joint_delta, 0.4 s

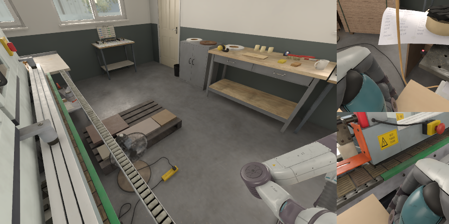R joints 76 40 -38 121 15 -99 115, 799 -203 953, 56 34 -75, 50 -87 -2, 0, tips 30 55 100, 25 62 154, 9 54 93. L joints 103 50 -62 99 50 -79 97, 882 254 955, 21 -42 -88, -73 -66 14, 0, tips 30 -55 100, 25 -66 155, 9 -55 93. Torso joints 354. Base. Camera 854 -600 1518, -61 -51 -61, -64 77 -2

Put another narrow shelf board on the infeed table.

R543461491346502610452500i508466481 L529385484323489553436500i508539480 T501 B500500500
